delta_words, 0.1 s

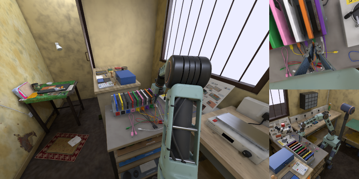R 168 460 632, -7 97 23, 95 0 32, 6. Base. Camera 1391, 0 48 88, 100 0 0

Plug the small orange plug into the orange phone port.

R left 2 away 5 close 6 B500500500
